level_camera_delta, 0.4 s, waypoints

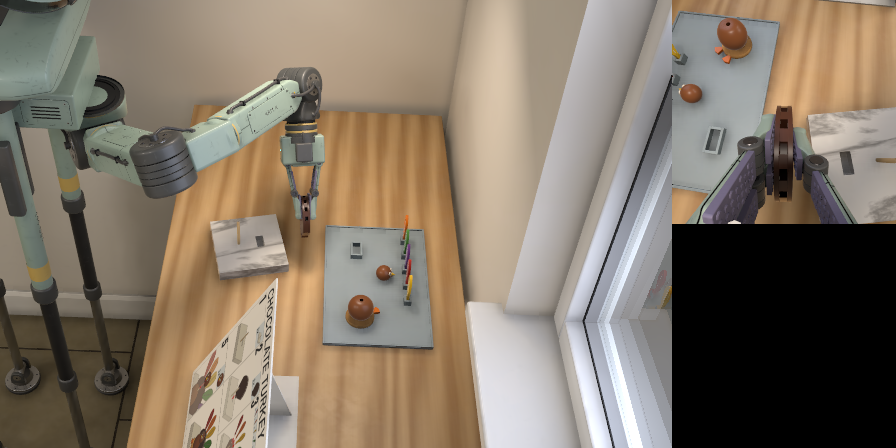R 2 1257 1346, 8 82 -56, -99 1 -13, 13. Base. Camera 1377, 4 69 72, 100 -5 0

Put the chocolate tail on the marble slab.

R418501501501490502494 B500500500
